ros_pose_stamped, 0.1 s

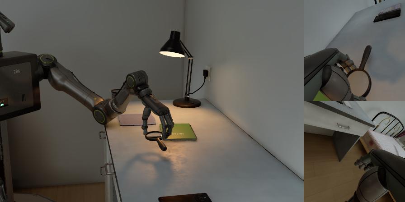R 688 -496 -11, 0 0 -100, 100 0 0, 114, tips 18 -13 147, 25 124 148, 5 125 149, -15 125 145, -33 123 122. L 842 187 68, 2 -9 -100, -100 -1 -2, 77, tips 17 -8 148, 25 -102 149, 5 -103 149, -15 -96 145, -33 -99 130. Camera 1740 -1142 655, -55 79 -27, 82 57 0
right_pose: {position: {x: 0.6876, y: -0.4959, z: -0.0108}, orientation: {x: -0.707, y: -0.707, z: 0.000, w: 0.001}}
right_gripper: {position: 0.1142}
right_thumb: {thumb_x: 0.0177, thumb_y: -0.0126, thumb_z: 0.1470}
right_index: {index_x: 0.0251, index_y: 0.1241, index_z: 0.1484}
right_middle: {middle_x: 0.0047, middle_y: 0.1246, middle_z: 0.1491}
right_ring: {ring_x: -0.0149, ring_y: 0.1251, ring_z: 0.1447}
right_little: {little_x: -0.0334, little_y: 0.1230, little_z: 0.1224}
left_pose: {position: {x: 0.8419, y: 0.1869, z: 0.0681}, orientation: {x: 0.711, y: -0.702, z: 0.040, w: 0.023}}
left_gripper: {position: 0.0767}
left_thumb: {thumb_x: 0.0174, thumb_y: -0.0080, thumb_z: 0.1480}
left_index: {index_x: 0.0251, index_y: -0.1024, index_z: 0.1493}
left_middle: {middle_x: 0.0047, middle_y: -0.1027, middle_z: 0.1491}
left_ring: {ring_x: -0.0147, ring_y: -0.0960, ring_z: 0.1449}
left_little: {little_x: -0.0330, little_y: -0.0986, little_z: 0.1300}

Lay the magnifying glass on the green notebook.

right_pose: {position: {x: 0.6876, y: -0.4959, z: -0.0109}, orientation: {x: -0.707, y: -0.707, z: 0.001, w: 0.000}}
left_pose: {position: {x: 0.8243, y: 0.2568, z: 0.0671}, orientation: {x: 0.717, y: -0.696, z: 0.036, w: 0.024}}
left_gripper: {position: 0.0618}
left_thumb: {thumb_x: 0.0194, thumb_y: -0.0363, thumb_z: 0.1452}
left_index: {index_x: 0.0250, index_y: -0.0849, index_z: 0.1483}
left_middle: {middle_x: 0.0049, middle_y: -0.0936, middle_z: 0.1480}
left_little: {little_x: -0.0330, little_y: -0.0988, little_z: 0.1300}
